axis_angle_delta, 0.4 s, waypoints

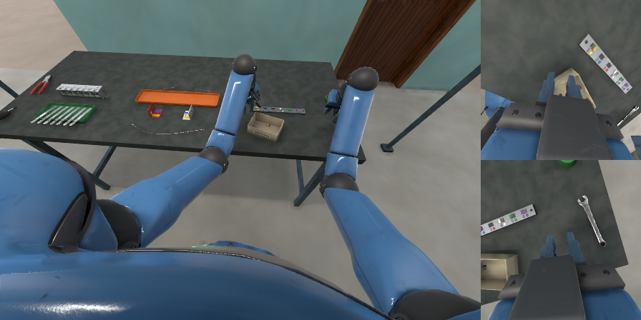R 735 -211 121, 47 0 -88, -1 -100 0, 26. L 691 135 95, 25 -2 -97, 61 -77 17, 26. Camera 98 17 616, 53 13 -84, 24 -97 0

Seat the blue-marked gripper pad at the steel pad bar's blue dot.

right position: -2.9 -4.2 2.0; rotation: -0.12 0.56 -0.82 3.0
left position: -0.4 -4.6 -1.3; rotation: -0.34 0.30 0.89 10.3
